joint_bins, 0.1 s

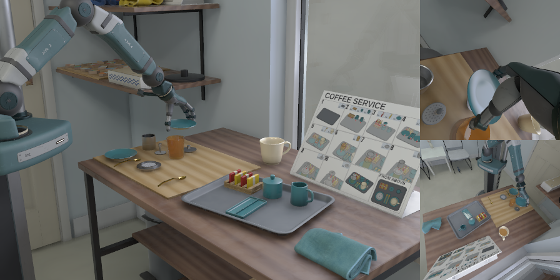R joints -67 43 94 3 -9, 305 604 113, 11 2 -99, 27 96 5, 96, tips 15 -17 120, 21 112 121, 4 112 123. Torso joints 623. Base. Camera 1082 -980 586, -37 88 -29, 93 38 -2

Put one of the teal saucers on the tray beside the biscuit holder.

135 123 137 123 128 255 128 128 128 128 128 128 128 128 128 128 128 128 128
